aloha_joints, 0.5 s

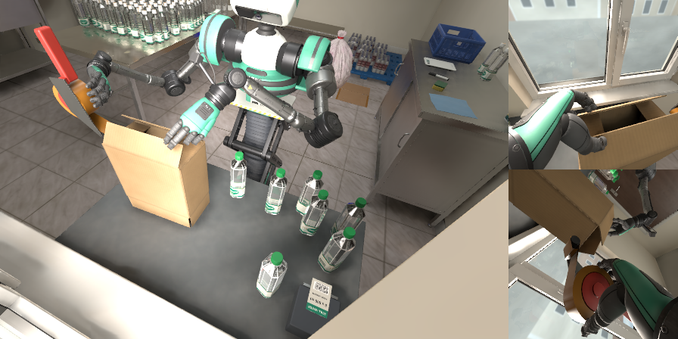R joints 17 39 23 101 102 -60 -139, 567 -381 378, 100 4 0, -4 100 -1, 96, tips 3 -13 121, 22 108 122, 4 106 123, -14 101 121, -29 91 108. L joints 72 25 -52 103 43 -77 80, 562 -36 364, 14 -56 -81, -99 -13 -8, 57, tips 16 -10 124, 24 -82 125, 7 -83 125, -10 -40 66, -21 -39 60. Torso joints 292. Base. Camera 974 341 792, -66 -23 -72, -40 91 8
[1.255, 0.441, -0.902, 1.806, 0.756, -1.347, 1.393, 0.60, 0.016, -0.010, 0.124, 0.024, -0.082, 0.125, 0.007, -0.083, 0.125, -0.010, -0.040, 0.066, -0.021, -0.039, 0.060, 0.295, 0.677, 0.409, 1.763, 1.774, -1.051, -2.419, 1.00, 0.003, -0.013, 0.121, 0.022, 0.108, 0.122, 0.004, 0.106, 0.123, -0.014, 0.101, 0.121, -0.029, 0.091, 0.108, 0.292, 0.000, 0.000, 0.000]

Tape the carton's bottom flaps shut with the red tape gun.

[1.170, 0.463, -0.934, 1.824, 0.692, -1.278, 1.404, 0.59, 0.014, -0.011, 0.124, 0.024, -0.083, 0.125, 0.005, -0.082, 0.125, -0.010, -0.040, 0.066, -0.021, -0.039, 0.060, 0.280, 0.648, 0.360, 1.793, 1.750, -0.992, -2.445, 0.93, -0.003, 0.022, 0.123, 0.020, 0.098, 0.124, 0.003, 0.094, 0.123, -0.012, 0.087, 0.122, -0.026, 0.080, 0.110, 0.292, 0.000, 0.000, 0.000]
